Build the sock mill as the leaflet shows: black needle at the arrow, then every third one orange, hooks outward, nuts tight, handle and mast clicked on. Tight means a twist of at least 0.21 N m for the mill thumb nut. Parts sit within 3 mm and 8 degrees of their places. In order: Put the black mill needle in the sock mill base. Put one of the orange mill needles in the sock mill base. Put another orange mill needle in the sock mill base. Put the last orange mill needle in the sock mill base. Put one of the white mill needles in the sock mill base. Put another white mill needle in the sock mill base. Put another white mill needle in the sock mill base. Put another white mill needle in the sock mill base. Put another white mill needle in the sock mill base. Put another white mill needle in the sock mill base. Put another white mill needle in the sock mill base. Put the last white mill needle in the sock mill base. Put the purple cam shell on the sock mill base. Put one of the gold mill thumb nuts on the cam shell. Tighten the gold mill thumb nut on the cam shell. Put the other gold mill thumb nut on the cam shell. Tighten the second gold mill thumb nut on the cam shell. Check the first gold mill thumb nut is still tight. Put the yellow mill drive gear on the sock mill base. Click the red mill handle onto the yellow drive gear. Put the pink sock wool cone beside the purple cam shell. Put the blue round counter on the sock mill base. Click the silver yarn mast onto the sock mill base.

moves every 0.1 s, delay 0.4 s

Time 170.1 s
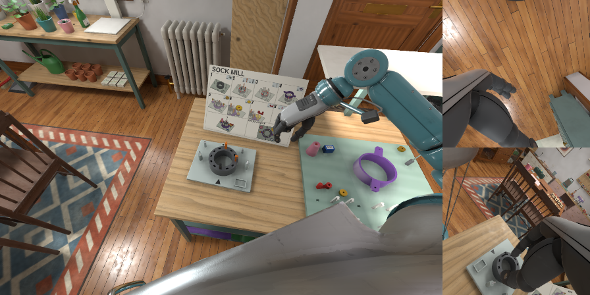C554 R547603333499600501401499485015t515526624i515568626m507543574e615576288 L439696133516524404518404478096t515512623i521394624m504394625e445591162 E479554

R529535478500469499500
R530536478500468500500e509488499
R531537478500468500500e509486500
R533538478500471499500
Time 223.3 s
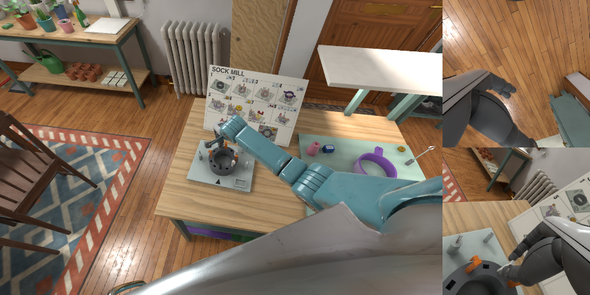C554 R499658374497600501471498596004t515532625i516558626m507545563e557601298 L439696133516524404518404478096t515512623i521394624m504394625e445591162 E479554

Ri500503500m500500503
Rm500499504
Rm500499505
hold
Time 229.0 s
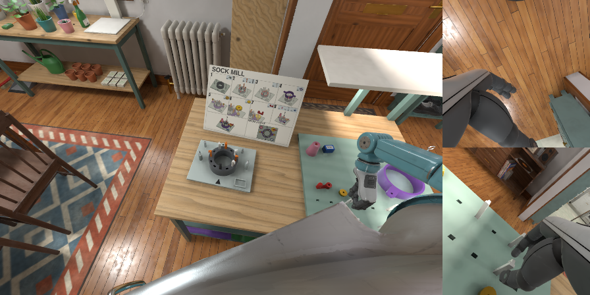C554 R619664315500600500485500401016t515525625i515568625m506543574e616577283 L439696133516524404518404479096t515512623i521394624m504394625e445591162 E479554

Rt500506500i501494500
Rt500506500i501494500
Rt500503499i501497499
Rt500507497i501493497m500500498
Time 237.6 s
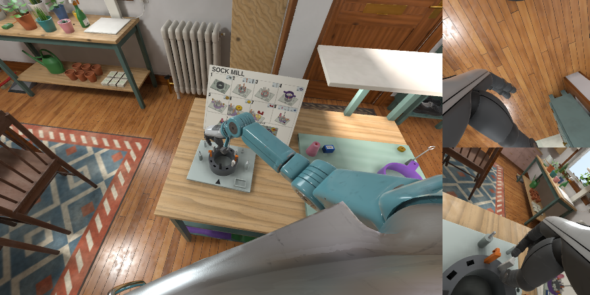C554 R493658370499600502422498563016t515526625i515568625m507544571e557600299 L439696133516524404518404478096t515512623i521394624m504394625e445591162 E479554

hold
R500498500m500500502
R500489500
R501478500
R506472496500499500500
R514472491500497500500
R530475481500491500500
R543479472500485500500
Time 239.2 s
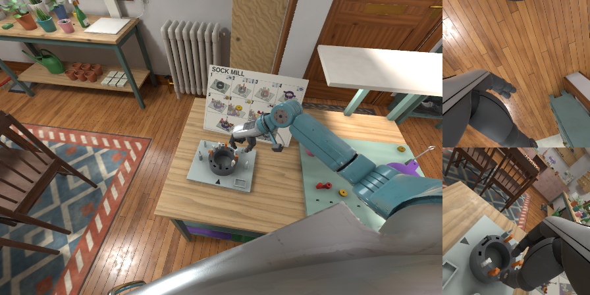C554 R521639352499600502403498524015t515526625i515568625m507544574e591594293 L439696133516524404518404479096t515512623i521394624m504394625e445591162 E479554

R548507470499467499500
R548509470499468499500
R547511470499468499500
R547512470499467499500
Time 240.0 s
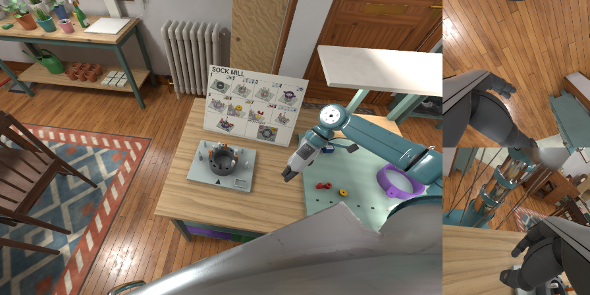C554 R562642326499600501425500434015t515526625i515568625m507544574e614578286 L439696133516524404518404479096t515512623i521394624m504394625e445591162 E479554

R545517471499480500500
R538515475499487500500
R530511481500492499500
R523508486
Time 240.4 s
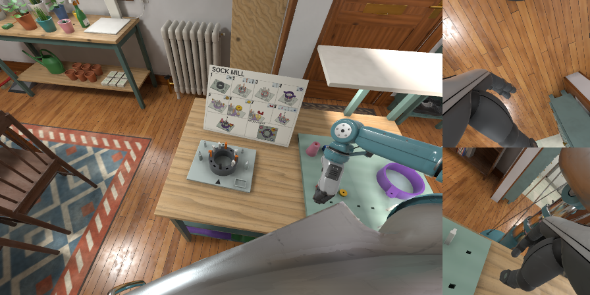C554 R583649312500600501463501407015t515526625i515568625m507544574e621570283 L439696133516524404518404478096t515512623i521394624m504394625e445591162 E479554

R512504492500499500500
hold
R500500500
hold
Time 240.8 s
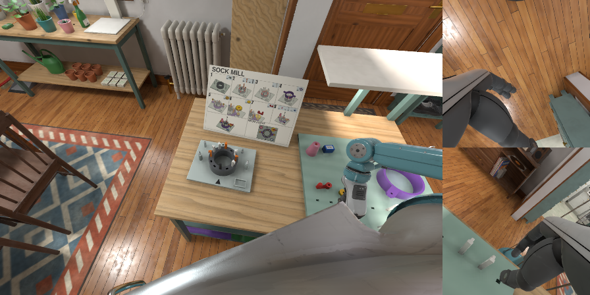C554 R600655301500600500485500401015t515526625i515568625m507544574e625562280 L439696133516524404518404478096t515512623i521394624m504394625e445591162 E479554

R500501500
R500506500500501499500
R501512500
R501514500
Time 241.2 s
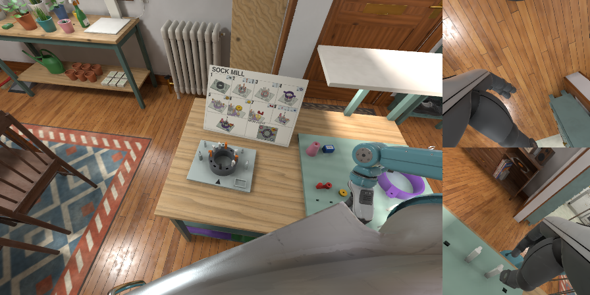C554 R603656299500600500486500401015t515526625i515568625m507544574e626560279 L439696133516524404518404479096t515512623i521394624m504394625e445591162 E479554

R500514500
R500512500
R500509500
R500505500
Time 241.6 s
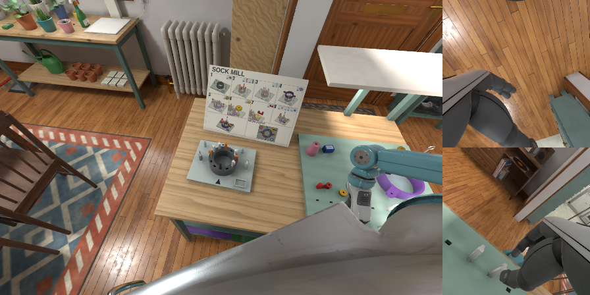C554 R604659299500600500485500401015t515526625i515568625m507544574e625563279 L439696133516524404518404478096t515512623i521394624m504394625e445591162 E479554

hold
hold
hold
hold
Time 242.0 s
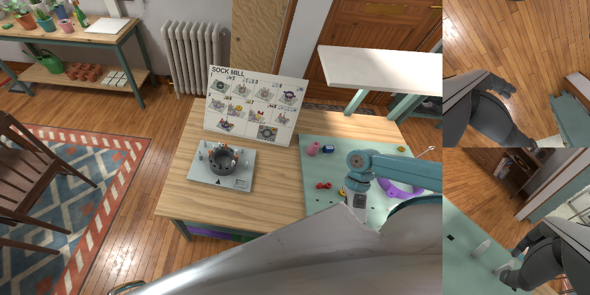C554 R604664299500600500485500401015t515526625i515568625m507544574e623568278 L439696133516524404518404478096t515512623i521394624m504394625e445591162 E479554

R500499501
R501498501
R501498501
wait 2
Rt500504500i500497500
Rt500506500i500495500
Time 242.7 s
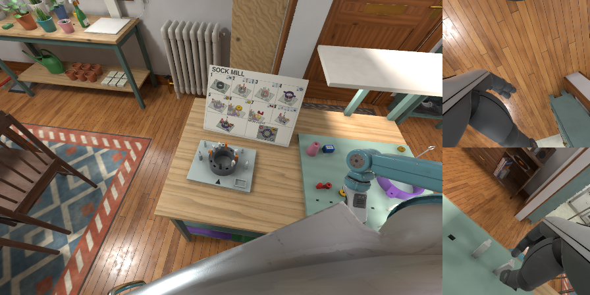C554 R604664300500600500485500401015t515526625i515568625m507544574e623568278 L439696133516524404518404479096t515512623i521394624m504394625e445591162 E479554

Ri500495500
Rt500505500i500494500
Rt500505500i501494500
Rt500505500i501494500
Rt500505500i501494500
Rt500501499i500498499
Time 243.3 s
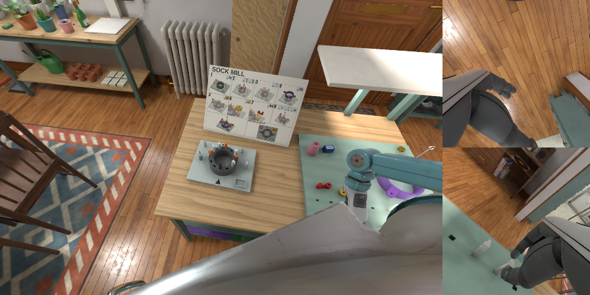C554 R604664300500600500485500401009t515530625i515564626m507544574e623568278 L439696133516524404518404478096t515512623i521394624m504394625e445591162 E479554

Rt500506498i501494498m500500499
Rt501511496i502489496m500500497
Rt501514495i502487495
Rm500500497
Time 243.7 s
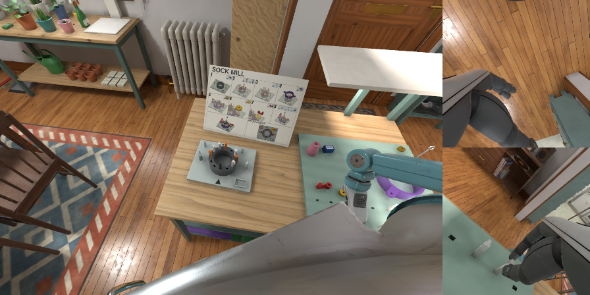C554 R604664300500600500485500401002t515534625i516559626m507544574e623568278 L439696133516524404518404478096t515512623i521394624m504394625e445591162 E479554

Rm500500497
Rm500500497
Rm500500497
R500498500
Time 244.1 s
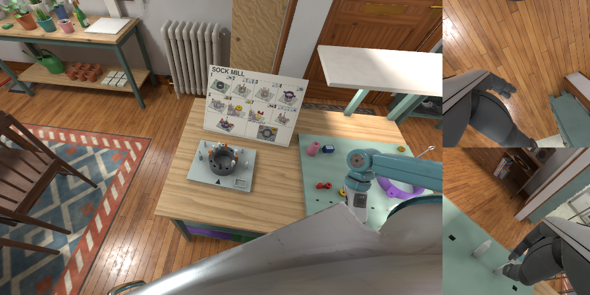C554 R604664300500600500485500401001t515535624i516558625m507544572e623568278 L439696133516524404518404479096t515512623i521394624m504394625e445591162 E479554

R500488500m500500497
R498478501500501500500
R490474505
R479475511500502500500m500500497
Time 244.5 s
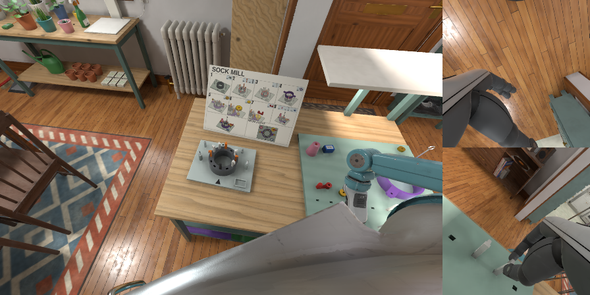C554 R604664300500600500485500401000t515536624i516558625m507544568e623568278 L439696133516524404518404478096t515512623i521394624m504394625e445591162 E479554

R465478519499506500500
R453481524499510500500
R446484527499513500500
R445486528500516501500
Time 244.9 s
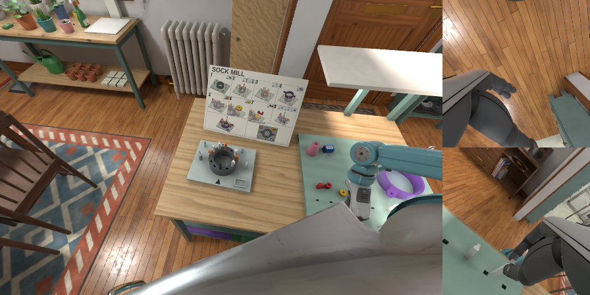C554 R599656299501600500484501401000t515536624i516558625m507544566e624563277 L437698131515524404518404478096t515512623i521394624m504394625e443593160 E479554

R445488529500518501500
R444490528499519501500
R444490529500519501500
R444491529500520501500
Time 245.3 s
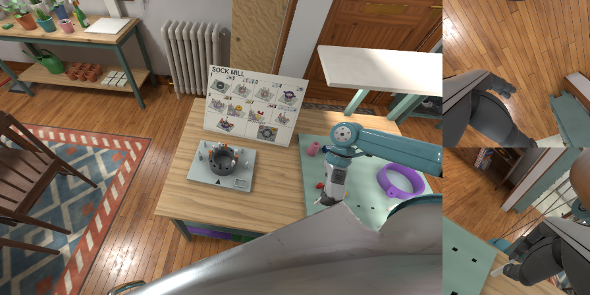C554 R580647311501600499469500405000t515536624i516558625m507544564e621569283 L439696133516524404518404478096t515512623i521394624m504394625e445591162 E479554

R444491529500520501500
R444491528500520501500
R445490528500520501500
R445491528500520501500
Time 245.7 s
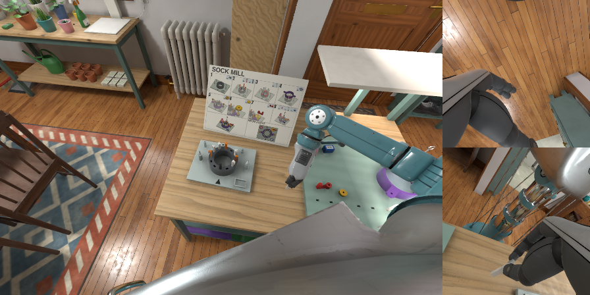C554 R556642324500600499444499417000t515536624i516558625m507544564e609581290 L439696133516524404518404479096t515512623i521394624m504394625e445591162 E479554

R444492528500519501500
R444492529501518501500
R444494529501517501500
R445496529501516501500
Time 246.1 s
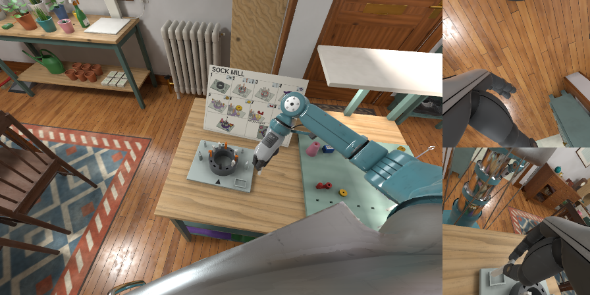C554 R532638336499600498422497438000t515536624i516558625m507544564e594589298 L439696133516524404518404479096t515512623i521394624m504394625e445591162 E479554

R446502528500512500500
R450508526501508500500
R467518517501504501500
R486526507501502501500
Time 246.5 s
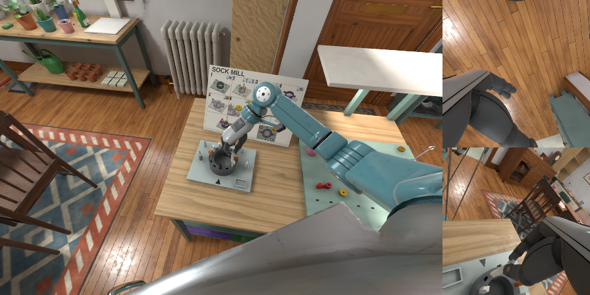C554 R508635348497600498408497460000t515536624i516558625m507544564e576591307 L439696133516524404518404479096t515512623i521394624m504394625e445591162 E479554

R498529502
R501526500
R501516499
hold
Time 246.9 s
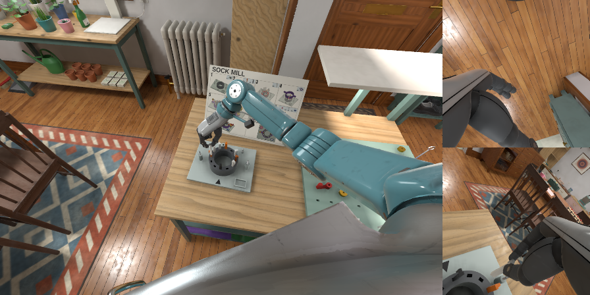C554 R490640357497600498405496470000t515536624i516558625m507544564e558589313 L439697133516524404518404479096t515512623i521394624m504394625e446591162 E479554

R501501500
hold
hold
R500501500500500499500t502513496m500501499
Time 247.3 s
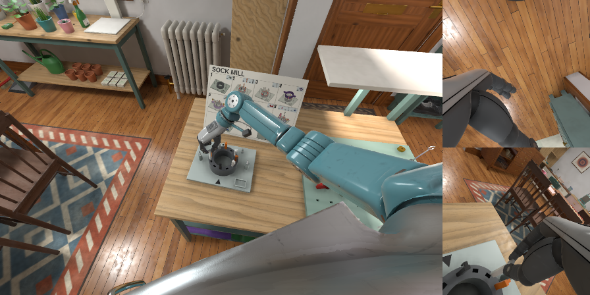C554 R490648357496600499405496470000t515536624i516558625m507544564e554590312 L439696133516524404518404479096t515512623i521394624m504394625e446591162 E479554

R500502499
R500503499499500499500
R500503499499500499500
R499502499
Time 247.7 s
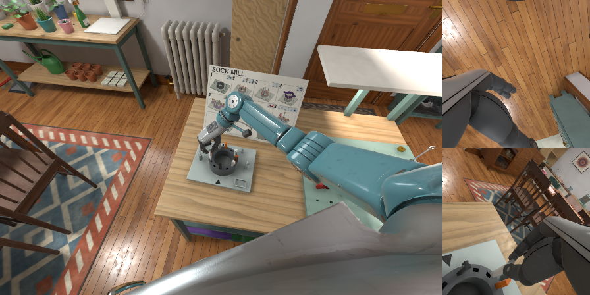C554 R490648357497600499405496470000t515536624i516558625m507544564e554590312 L439696133516524404518404479096t515512623i521394624m504394625e445591162 E479554

R499503499
R500503500
R500503500
R500503500
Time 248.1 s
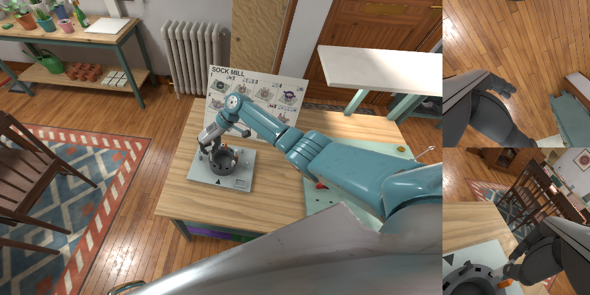C554 R490650357498600498405498470001t515536624i516558625m507545563e553589312 L439696133516524404518404479096t515512623i521394624m504394625e445591162 E479554

R500503500
R500503500
R500503500
R500504500
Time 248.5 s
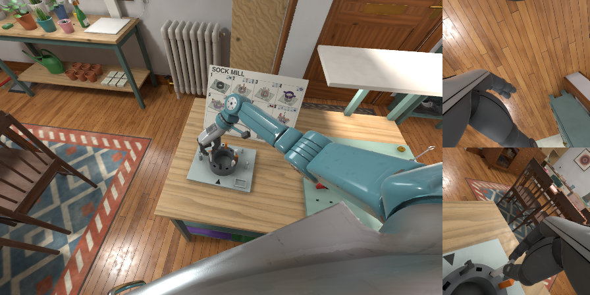C554 R490651357498600498405498470001t515536624i516558625m507545563e553590312 L439696133516524404518404478096t515512623i521394624m504394625e445591162 E479554

R500505500
R500506500
R500506500
R500506500
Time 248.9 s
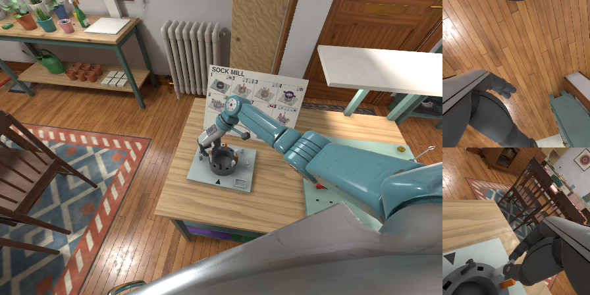C554 R490652357498600498405498470001t515536624i516558625m507545563e552590312 L439696133516524404518404478096t515512623i521394624m504394625e445591162 E479554

R500505501
R500505501
R500505500
R500506500
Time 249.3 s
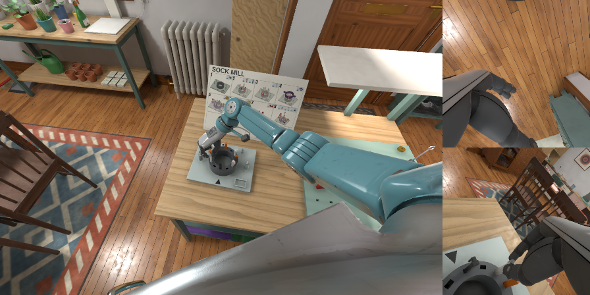C554 R490655356498600498405498470001t515536624i516558625m507545563e551590311 L439696133516524404518404478096t515512623i521394624m504394625e445591162 E479554

R500505500
hold
R500502500
hold
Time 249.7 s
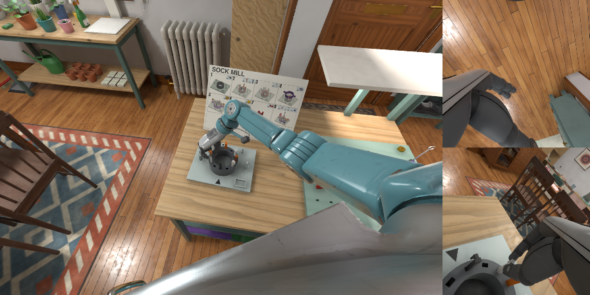C554 R490657357498600498405498470001t515536624i516558625m507545563e550589312 L439696133516524404518404478096t515512623i521394624m504394625e445591162 E479554

R500500500
hold
hold
hold
hold
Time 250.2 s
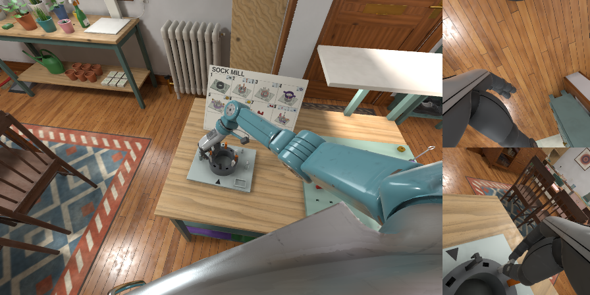C554 R488660355498600498404498470001t516536624i516558625m507545563e547591310 L437698131515524404518404478096t515512623i521394624m504394625e443593160 E479554

hold
Rt502511497i502489497
Rt501504499i501495499
Rt500499500i500501500
hold
Rt500498500i500502500
Rt500498500i500502500
